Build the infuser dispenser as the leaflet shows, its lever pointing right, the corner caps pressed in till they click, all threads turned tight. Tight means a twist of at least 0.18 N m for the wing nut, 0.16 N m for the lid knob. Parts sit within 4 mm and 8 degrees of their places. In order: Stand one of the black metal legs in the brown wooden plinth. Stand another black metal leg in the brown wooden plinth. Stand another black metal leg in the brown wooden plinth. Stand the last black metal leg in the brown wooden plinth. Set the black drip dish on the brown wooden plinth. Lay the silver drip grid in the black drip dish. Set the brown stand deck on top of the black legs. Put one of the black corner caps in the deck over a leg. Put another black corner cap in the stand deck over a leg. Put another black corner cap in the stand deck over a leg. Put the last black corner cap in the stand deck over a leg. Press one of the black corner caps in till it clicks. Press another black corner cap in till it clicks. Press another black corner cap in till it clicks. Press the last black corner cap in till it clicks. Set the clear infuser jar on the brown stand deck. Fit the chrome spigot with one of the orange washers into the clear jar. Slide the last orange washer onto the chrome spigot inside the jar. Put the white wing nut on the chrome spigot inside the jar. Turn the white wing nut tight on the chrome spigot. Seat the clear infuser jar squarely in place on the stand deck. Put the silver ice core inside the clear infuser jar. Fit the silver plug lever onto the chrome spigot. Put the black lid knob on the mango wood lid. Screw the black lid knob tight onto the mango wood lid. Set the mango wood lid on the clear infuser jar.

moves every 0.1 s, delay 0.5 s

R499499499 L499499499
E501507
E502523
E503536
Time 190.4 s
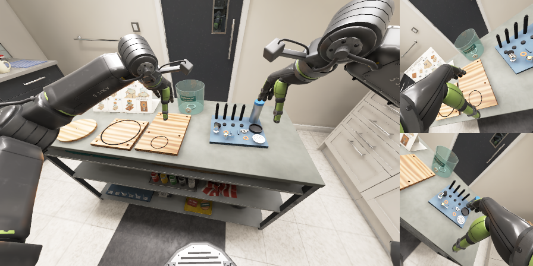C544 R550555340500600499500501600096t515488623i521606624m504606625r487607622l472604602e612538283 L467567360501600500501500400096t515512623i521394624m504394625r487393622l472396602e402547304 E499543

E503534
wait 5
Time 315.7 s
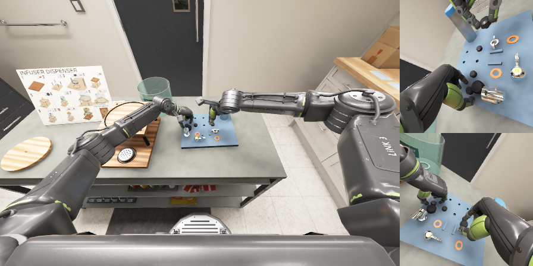C552 R510619367483599499498501600008t516529624i516560626m506545563r490543556l478541551e586552307 L479641380501600500426501433022t515479624i515428626m507456574r490459566l479461559e416587303 E500552

Lt500496500i500506500
Lt500496500i500506500
Lt500496500i501506500
Lt500496500i500501500
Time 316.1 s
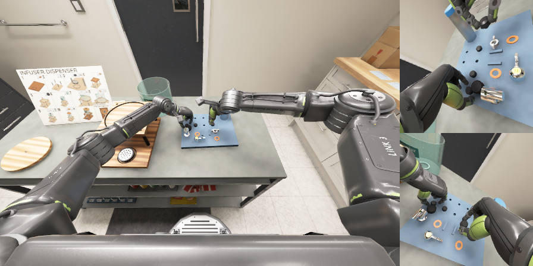C552 R510619367483599499498501600008t516529624i516560626m506545563r490543556l478541551e586552307 L479641380501600500426501433017t515476624i515432626m507456574r490459566l479461559e416587303 E500552

Lt500499500i501504499
Lt500496499i501508498m500500499r500500499
Lt501492497i502512496m500500497r500500497l501499498
Lt501490497i502512496
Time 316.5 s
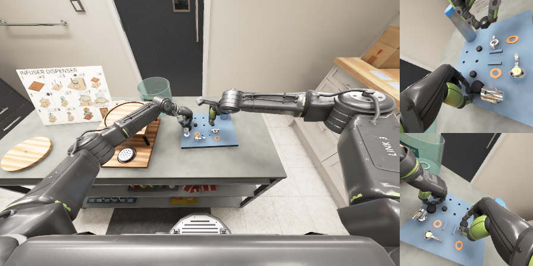C552 R510619367483599499498501600008t516529624i516560626m506545563r490543556l478541551e586552307 L479641381501600501426501433010t515472624i515437626m507456574r490459566l479461559e416587303 E500552

Lt501489497i502512496m500500497r500500497l501499497
Li501511497m500500497r500500497
Lm500500497l500500498
Lm500500497r500500497l500500498
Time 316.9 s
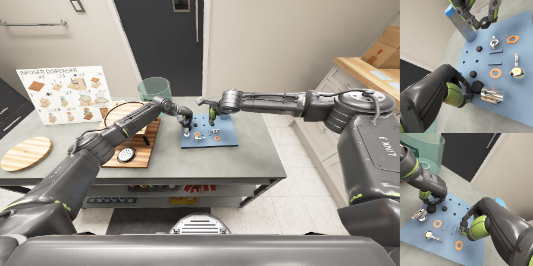C552 R510619367483599499498501600008t516529624i516560626m506545563r490543556l478541551e586552307 L479641381501600501426501433008t515471625i516439626m507456574r490459566l479461559e416587303 E500552

hold
R501498498500501500500 L499499499m500500497r500500497l500500498
R502495495500504500500 L499496499
R504490491500508500500 L499491499m500500497r499499497l500499498
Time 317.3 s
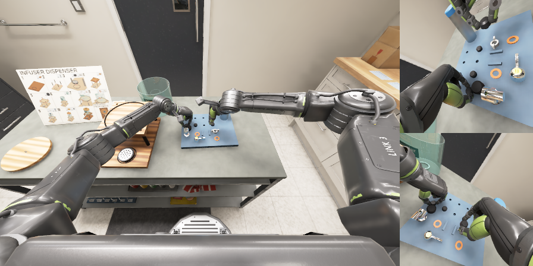C552 R510619367483599499498501600008t516529624i516560626m506545563r490543556l478541551e586552307 L479641381501600501426501433007t515470624i516440626m507456570r490459562l479460556e416586303 E500552

R506485487501512500500 L499483498
R507482484501516500500 L499475498t500496499i501506498m500499498
R507482482500517500500 L499463498m500499500r500499500
R507481481499517500500 L498456498500499500500t499499500i500502499e492480506
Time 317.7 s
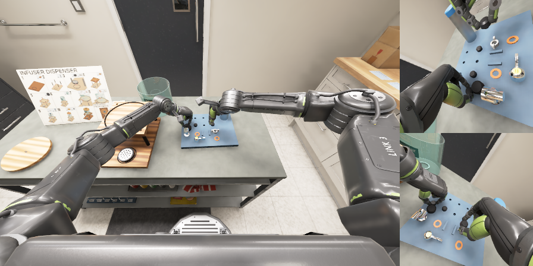C552 R511619366483599499499501600008t516529624i516560626m506545563r490543556l478541551e586552307 L479641381501600500426501433007t515470624i515440626m507456567r491460559l479460553e416586303 E500552

R508481482499517500500 L498454497t499502502i499498502m499501511r500501509l500502508e492478506
R508481482500517499500 L497454497t499501502m499501510
R508481482500517499500e495489502 L497453497500499500500t500499502i500499502
R507482482500517500500e494488502 L497454497t500496500i500502500
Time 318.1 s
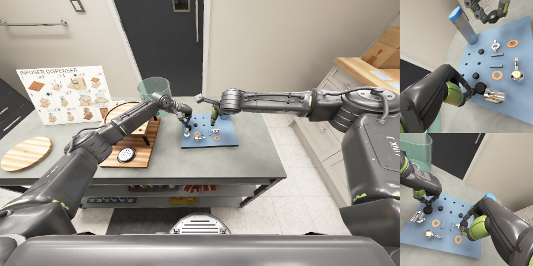C552 R513612361483598504519500598008t516529624i516560626m506545563r490543556l478541551e587550307 L478633380500600500426501433000t516462622i517449623m507456564r490459557l478459552e413583304 E500552

R505486486499514500500 L498464497t500495500
R503492492 L499482498t500495500i500502500
Lt500497499i500503499
Lt501493497i502509497m500500498r500500498l501500498
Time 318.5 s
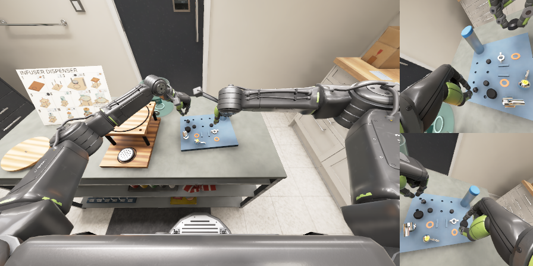C552 R517604354484598508543500590008t516529624i516560626m506545563r490543556l478541551e587545307 L477613380500600501426501432000t515464624i516447625m506457573r490460565l478461559e409574306 E500552

R501499499 Lt501490496i502512496m500500497
R509498498t502511497i501490497 L502506501503498505500t501496498i501504498
R519497497 L504514504508495510500t500508500i499490500m500500501r500500501l500500501
R531497497 L508523507512493516500t500517500i498480500m500500503r500500502
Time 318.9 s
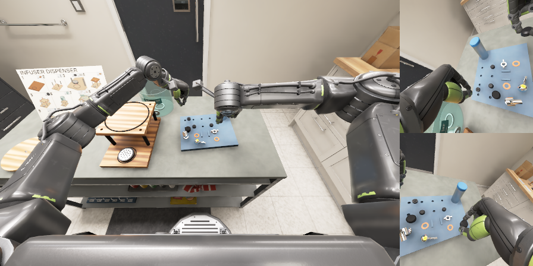C552 R519600350486599509556500583008t516529624i516560626m506545563r490543556l478541551e586543308 L476601379500600501427501432000t515460625i516447626m506456574r490460566l478461560e409569308 E500552

R540497496 L510530509515491520500t500517501i498477501
R543497496e535499475 L510534511516490522500i499485500
R543496496e535498472 L510535512517490522500t500505500
R542496496e533499470 L509535513517489522500
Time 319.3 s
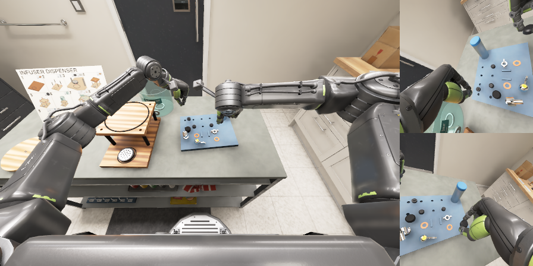C552 R521600349486599509556501583008t516529624i516560626m506545563r490543556l478541551e589543305 L477604380496600503428499430000t515461624i517450625m506456571r490460564l479461558e410570308 E500552

R541497496 L508534512517490522500
R535497497 L507530510514491519500
R526496497 L505522508511494514500
R513497498 L502512504507496508500
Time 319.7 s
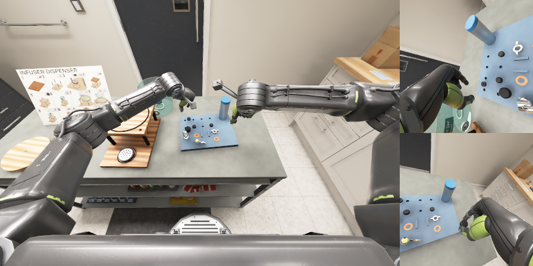C552 R537599348485599509556501583008t516529624i515561626m506545563r490543556l478541551e604543295 L479617386466592522439496421021t515478625i515428626m506456574r490460566l478461559e420574310 E500552

R503498499
hold
hold
hold
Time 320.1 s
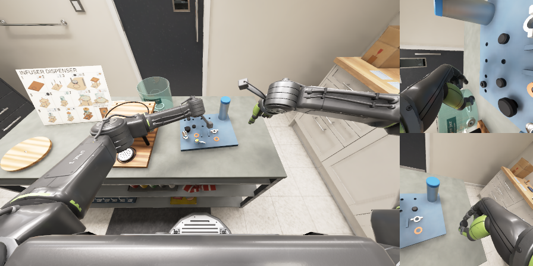C552 R554597347485599509556501583008t517529624i515561626m506545563r490543556l478541551e614543283 L481629391438571533452499412021t515478624i515428626m506456574r490460566l478461559e438580311 E500552

hold
Rt500511497i502489497 L499508499
L498517499
L498519498
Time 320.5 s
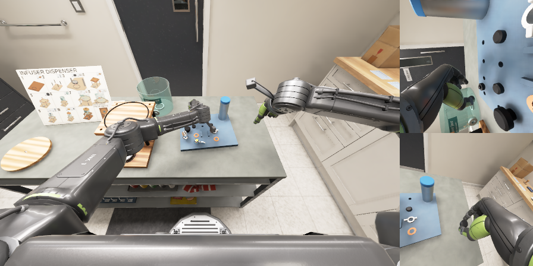C552 R556597347486599509556501583008t517529624i515561626m506545563r490543556l478541551e615544282 L482631392434567534454500411021t515478624i515428626m506456574r490460566l478461559e440580311 E500552

L499516498
L499513498
L499510499
L499505499
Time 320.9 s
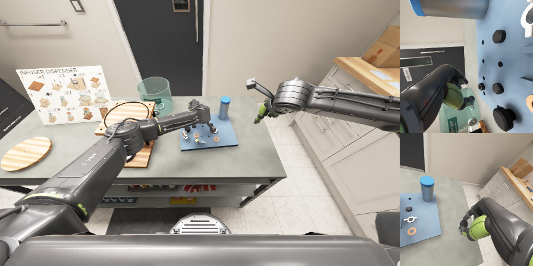C552 R556597347486599509556501583008t516530624i516561626m506545563r490543556l478541551e615544282 L481634392434567534454500411021t515478624i515428626m506456574r490460566l478461559e441582310 E500552

hold
hold
hold
Lt500495500i500506500
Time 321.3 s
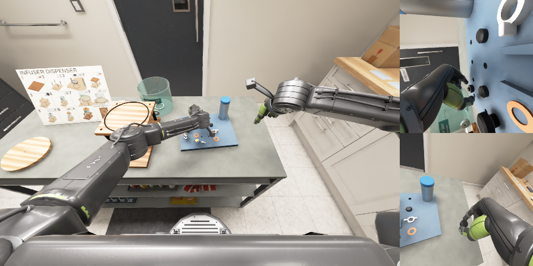C552 R556597347486599509556501583008t516530624i516561626m506545563r490543556l478541551e615544282 L481641392434567534454500411021t515478624i515428626m506456574r490460566l478461559e443585309 E500552

hold
hold
Lt500496500i500507500
Lt500496500i500507500
Lt501496500i501507499
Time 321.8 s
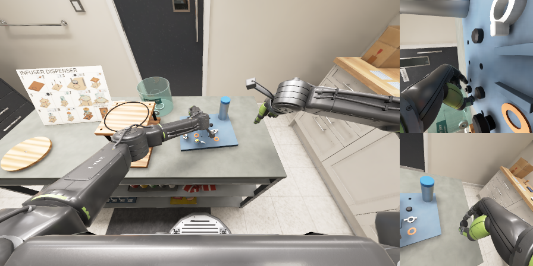C552 R556597347486599509556501583008t516530624i516561626m506545563r490543556l478541551e615544282 L481642392434567534454500411021t515478624i515428626m506456574r490460566l478461559e443585309 E500552

Lt500496500i501508499
Lt500496500i501508499
Lt501498499i501505499
Lt501493498i501508497m500500498r500500498l501500499
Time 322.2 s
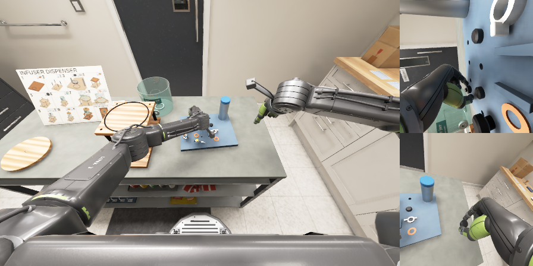C552 R556597347486599509556501583008t516530624i516561626m506545563r490543556l478541551e615544282 L481642392434567534454500411012t514472624i515434626m506456574r490460566l478461559e443585309 E500552

Lt502490497i502511496m500500497r500500497l501500497
Lt501490497
Lt501489497m500500497r500500497l501500497
Lm500500497r500500497l501499497
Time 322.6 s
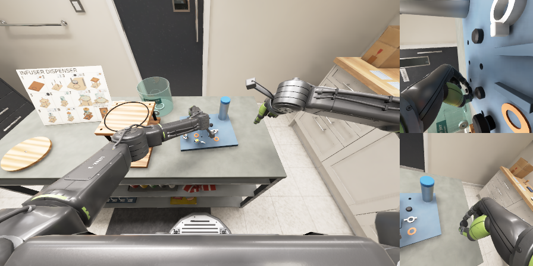C552 R556597347486599509556501583008t516530624i516561626m506545563r490543556l478541551e614544282 L481642392434567534454500411009t514471625i515437626m506456574r490460566l478461559e443585309 E500552

Lm500500497
Lm500500497r500500497l500500498
Lm500500497l500500498
R497499502500498500500 L499497499m500500497r500499497l500500498e502496502
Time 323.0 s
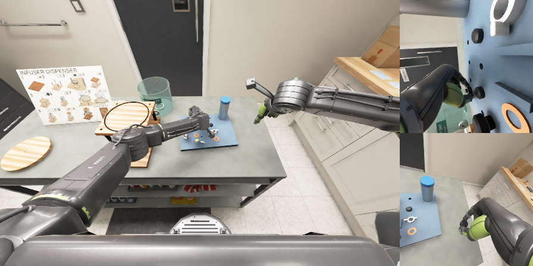C552 R556597347486599509556501583008t516530624i516561626m506545563r490543556l478541551e615544282 L481642392434567534454500411008t515470624i515438625m506456571r490460563l479461556e443585309 E500552

R493498506500494500500 L499493499
R489497512500489500500 L499484499t501491498i501508498m500500497l500499499
R485496517501485500500 L499472499t501494499i500505499r500499499
R483495519501483500500 L499464498498501498500t501495499i500504499m500500499r500499500l500499501
R482495520500482500500 L500460494496501495500m500500502r500499502
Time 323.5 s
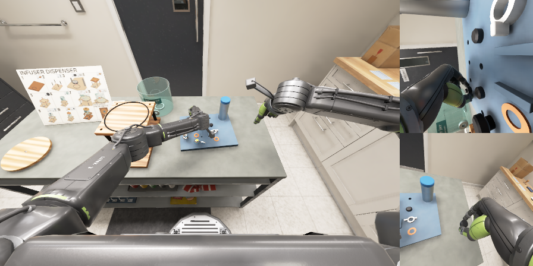C552 R556597347486599509556501583008t516530624i516561626m506545563r490543556l478541551e614544283 L481642392434567534454500411008t515470624i515438625m506456567r490460559l479460553e443585309 E500552

R482495520500482500500e492498510 L500465491492502491500m500500503l500500502
R482495520501482500500e490496511 L501474489490503488500i501506499r500500502
R482496521501482500500 L501480486488504485500t501494498i501507498
R482496521501482500500 L501483483485504482500t501495499i501506499
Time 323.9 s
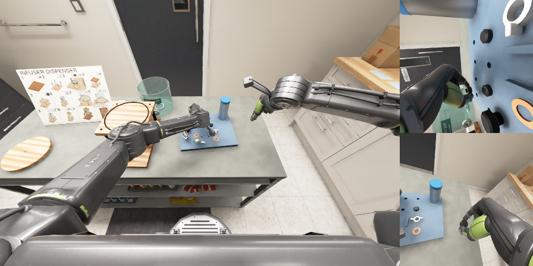C552 R551597353484599506540500591008t516530624i516561626m506545563r490543556l478541551e612544285 L481634392435567534454500411008t515470624i515438626m506456564r490459557l479459552e439580311 E500552

R482496520500482500500 L502482483483505480500e478492498
R482496520500482500500 L503482482482506479500t501493498i501506498
R482495520500482500500 L502482482482506478500t501492498i501507498m500500499r499500499l501500499
R483496520501482500500 L502483482482505478500t501491498i501508498m500500498r499500498
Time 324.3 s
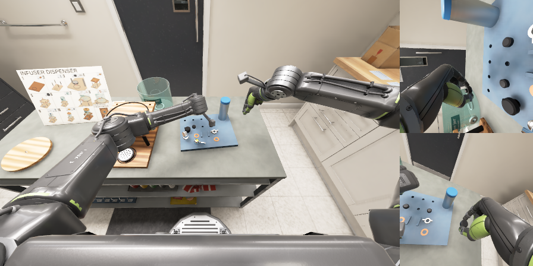C552 R544595362483599502515501599008t516530624i516561626m506545563r490543556l478541551e608543290 L483622388446580528450496414008t515470624i515437626m506456567r490458559l478459554e430576312 E500552

R483496520501482500500 L502484481482505478500t501490498i501509498m500500497l500499498
R482495520501482500500 L502485481482506478500t501490497i501511497r500499498
R482495520500482500500 L502485482482506478500m500499498r500499498l500499498
R482496520500482500500 L503485482482505478500
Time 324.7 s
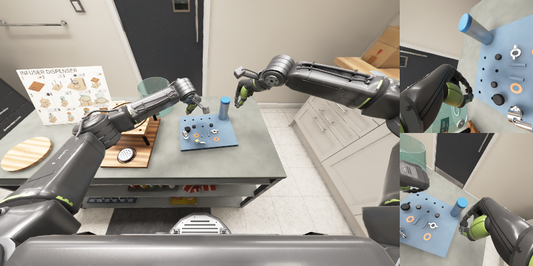C552 R536594373483599496485501599008t516530624i516561626m506545563r490543556l478541551e602543296 L485614379478597506440491421008t515470624i516438626m506456567r490458560l478459554e420574310 E500552

R482496520501482500500 L504486482482505478500
R483496520501482500500 L504486481482506478500t501491498i502509497
R485496517501484500500 L503487483484506480500t501490498
R487497514501487500500 L503490486486504484500t501491498
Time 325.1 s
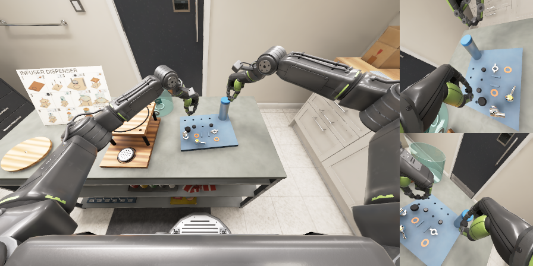C552 R529593382485598492459501591008t516530624i516561626m506545563r490543556l478541551e593546303 L488608370510598480430492429008t515470624i515438626m506455564r490457557l478458552e416576308 E500552

R492497508501491500500 L502493490491503490500t501492498i501507498
R497498502 Lt501495499i500504499m500501501r500500501l501501501
L501498498499500499500m500501503r500501502l501501502
Lr500501503l501501503
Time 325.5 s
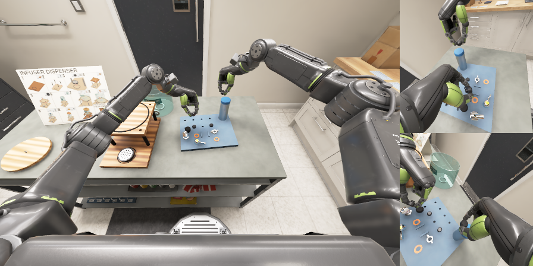C552 R522592390487598488437501578008t516530624i516561626m506545563r490543556l478541551e578549311 L490602362535582455423498436009t515470624i516438626m506455563r490457556l478458551e416581306 E500552

Lm500500503
hold
hold
R499498498 L499499498
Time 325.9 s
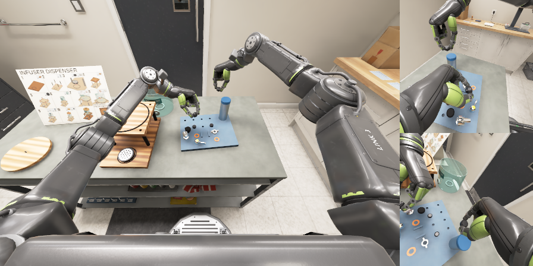C552 R520591393488598488431500572008t516530624i516561626m506545563r490543556l478541551e572549313 L491600360541574448421500438009t515470624i516438626m506455564r490458557l478459551e417582305 E500552

hold
L500500498
hold
R500499498
hold
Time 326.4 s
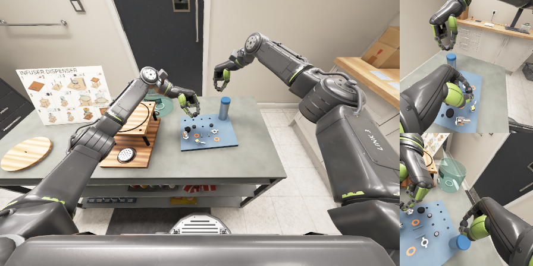C552 R520591393488599488431500573008t516530624i516561626m506545563r490543556l478541551e572549313 L491600360542574447422500438009t515470624i516438626m507456567r490458560l479459554e417583306 E500552

B500505500
B500513500
B499523500
B499532501
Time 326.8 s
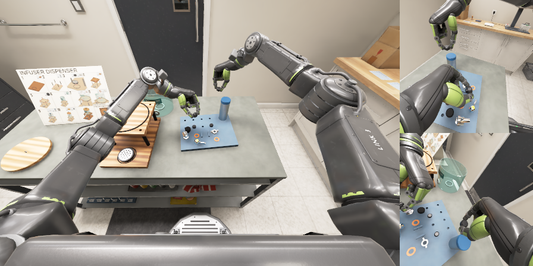C552 R520591393488599488431500573008t516530624i516561626m506545563r490543556l478541551e572549313 L491600360542574447422500438009t515470624i516438626m507456567r490458560l479459554e417583306 E500552

B499540501
B499548501
B499553500
B499558501
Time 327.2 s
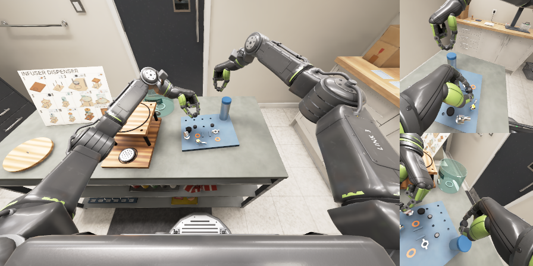C552 R519591393487598488431500573008t516530624i516561626m506545563r490543556l478541551e569549313 L491600359541574447422499438009t515470624i516438626m507456567r490458560l479459554e415583305 E500552

B498561501
B498563501
L499498498 B498563501
B499562501
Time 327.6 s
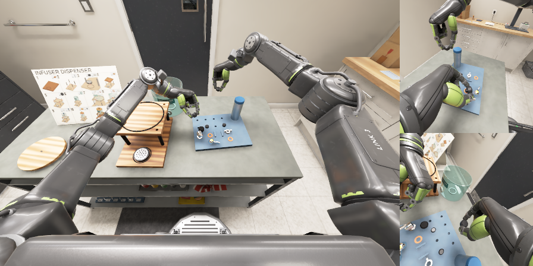C552 R519591393488599488431500572008t516530624i516561626m506545563r490543556l478541551e574549313 L491600360541574447422500438009t515470624i516438626m507456567r490458560l479459554e420583305 E500552

B499559501
B499555500
B498550500
B499544501
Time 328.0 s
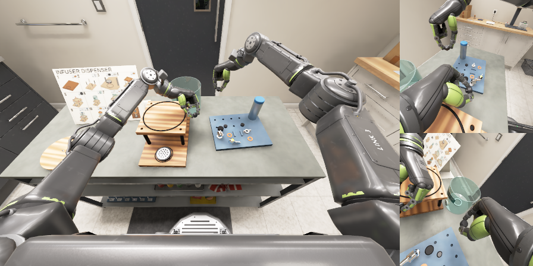C552 R520591393488599488431500573008t516530624i516561626m506545563r490543556l478541551e572549313 L491600359541574447422500438009t515470624i516438626m507456567r490458560l479459554e417583306 E500552

B499537501
B499528500
B499518500
B500508500
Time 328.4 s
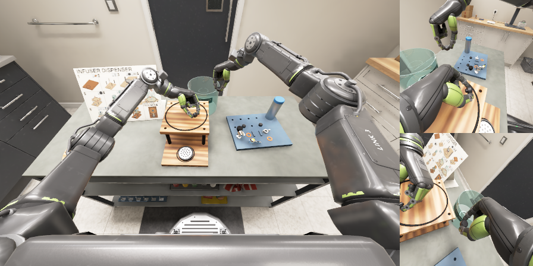C552 R520591393488599488431500573008t516530624i516561626m506545563r490543556l478541551e572549313 L492600360542574447422500438009t515470624i516438626m507456567r490458560l479459554e418583305 E500552

hold
hold
hold
Rt502511497i501488496
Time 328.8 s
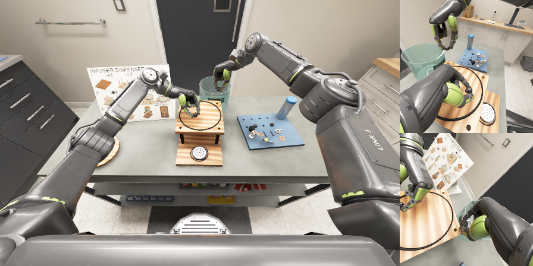C552 R521591393488599488431500573008t516530624i516561626m506545563r490543556l478541551e574549313 L492600360542574447422500438009t515470624i516438626m507456567r490458560l479459554e419583306 E500552

hold
hold
hold
hold
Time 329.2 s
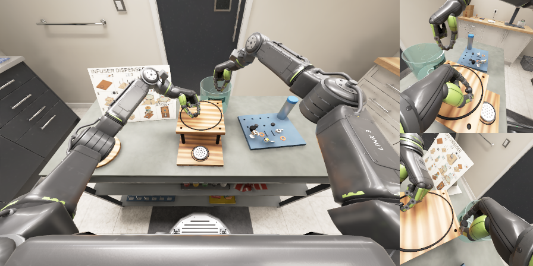C552 R520591393487598488431500573008t516530624i516561626m506545563r490543556l478541551e571549313 L491600360541574447422500438009t515470624i516438626m507456567r490458560l479459554e416583305 E500552

R502509498 L502507500
R502520499501500500500 L503516501500501500500
R502525499 L504520501
R502524499502500499500 L504517501
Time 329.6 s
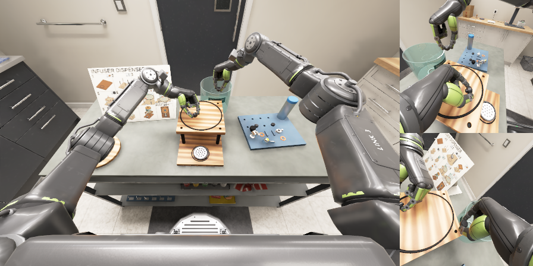C552 R520591393488599488431500573008t517529624i515560626m506545563r490543556l478541551e572549313 L491600360542574447422500438009t515470624i516438626m507456567r490458560l479459554e417583306 E500552

R502524499t500510497 L501512500501500500500
R502522499 L500508499
R500512498501500500500 L500504498
R500504498 L500501498
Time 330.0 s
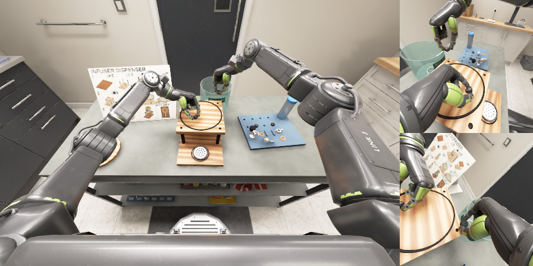C552 R520599393488599489431500573008t517529624i515560626m506545563r490543556l478541551e572553312 L492607360541574447421500439009t515470624i516438626m507456567r490458560l479459554e419584305 E500552

hold
hold
R499504498
R499509498
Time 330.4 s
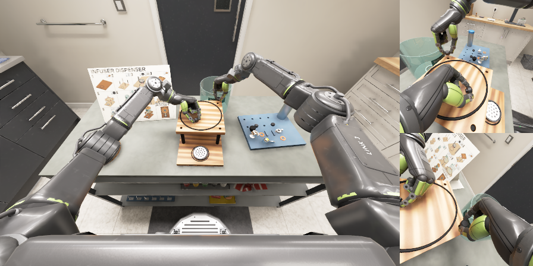C552 R521607393489599490431499572008t516529624i515560626m506545563r490543556l478541551e573558312 L493610361541574447421500439009t515470624i516438626m507456567r490458560l479459554e420586305 E500552

R500511498
R500508498
R500504498
hold
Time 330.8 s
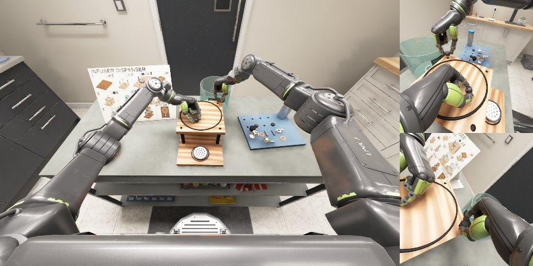C552 R521608394489599491431499572008t516529624i515560626m506545563r490543556l478541551e573558312 L493610361541574447421500439009t515470624i516438626m507456567r490458560l479459554e420586305 E500552

hold
Rt500505499i501495499
Rt500499500i500499500
Rt500498500i500502500 L500499499
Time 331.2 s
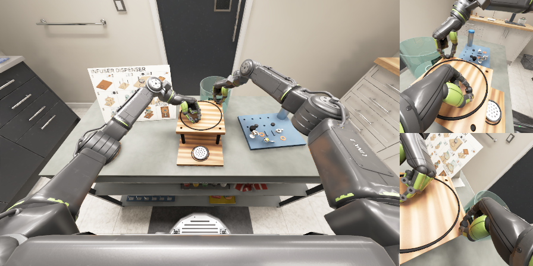C552 R521612394489599491431499572009t516529624i516560626m506545563r490543556l478541551e572560312 L493610361541574447421500439009t516470624i516438626m507456567r490458560l479459554e420586305 E500552

Rt500496500i499504500
Rt500496500i499504500
hold
Rt500496500i500503499
hold
Rt500497500i500502500
Ri500500501
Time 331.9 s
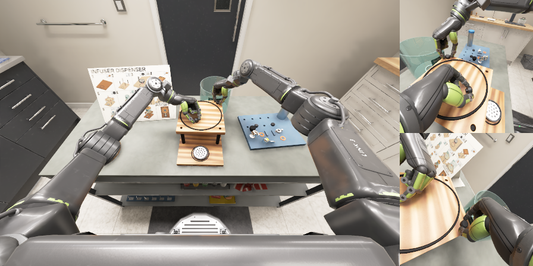C552 R521612394489599491431499572013t516526624i515563626m506545563r490543556l478541551e572561312 L493610361541574447421500439009t516470624i516438626m507456567r490458560l479459554e420586305 E500552

R500494498t500497501
R500485498t499501501i500501500m500499511r500497510l501498508
R500477499500500501500t499503500l501498509 L500500499
R500474498t499504500e498484503
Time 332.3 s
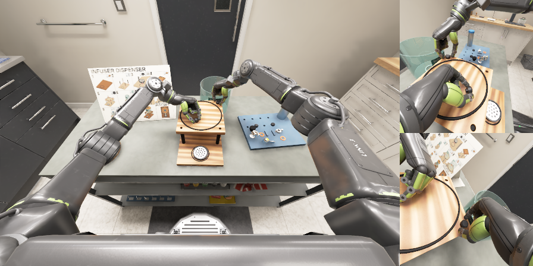C552 R521612394489599491431499572016t516524624i515566626m506545563r490543556l478541551e572561312 L493610361541574447421500439009t516470624i516438626m507456567r490458560l479459554e420586305 E500552

R500480498m500500502r500500502l500500502e497487503 Lt499494499r500500501
R500489498m500500501r500500501 Lt499493498
Lt499492498i501506499r500500499
Lt499491497i501508498m500500499l500500499
R500499499 Li501509497m500500498r500499497l500499498
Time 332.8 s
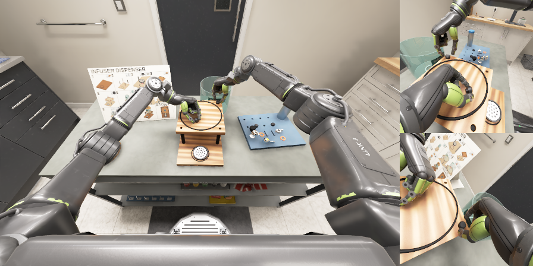C552 R521606394488599490431499572016t515525624i515567626m506543572r490540565l479539558e573556312 L493610361541574447421500439009t516470624i516438626m507456567r490458560l479459554e420586305 E500552

Lt499496499i500504499m500500499r500500499l500500499
Lt501500500i500499500m500500501r500500501l500500501
Lt501502500i500497500
Lt500504500i500495500
